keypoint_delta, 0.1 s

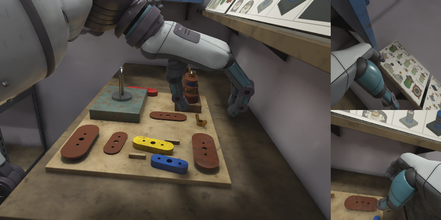R 91 164 389, 29 92 26, 94 -22 -28, 74, tips 21 11 153, 30 105 155, 6 105 154. L -74 28 920, 70 -8 -71, -65 34 -68, 119, tips 21 13 152, 30 -130 154, 6 -130 154. Camera 350, 3 43 90, 100 -7 0

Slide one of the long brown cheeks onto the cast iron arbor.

R525522528469507469484516484t500499500i500500500m500500500 L500500500
